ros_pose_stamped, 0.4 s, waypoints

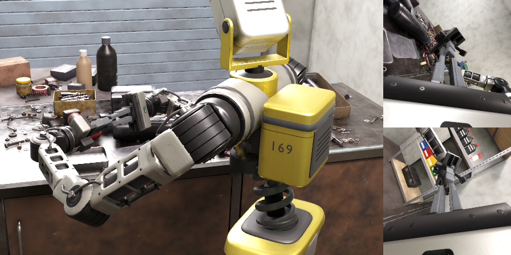R 491 -102 1015, 15 99 0, 28 -4 96, 10. L 496 -67 1016, -15 -99 0, -60 9 79, 12. Camera -402 1095 1619, 44 -81 -39, -87 -48 3
right_pose: {position: {x: 0.4913, y: -0.1021, z: 1.0153}, orientation: {x: -0.155, y: -0.691, z: -0.705, w: 0.049}}
right_gripper: {position: 0.0102}
left_pose: {position: {x: 0.4963, y: -0.0669, z: 1.0155}, orientation: {x: 0.651, y: -0.278, z: 0.177, w: 0.684}}
left_gripper: {position: 0.0120}

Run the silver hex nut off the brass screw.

right_pose: {position: {x: 0.4912, y: -0.1020, z: 1.0154}, orientation: {x: -0.149, y: -0.692, z: -0.705, w: 0.044}}
right_gripper: {position: 0.0202}
left_pose: {position: {x: 0.4963, y: -0.0670, z: 1.0152}, orientation: {x: 0.653, y: -0.271, z: 0.173, w: 0.686}}
left_gripper: {position: 0.0001}
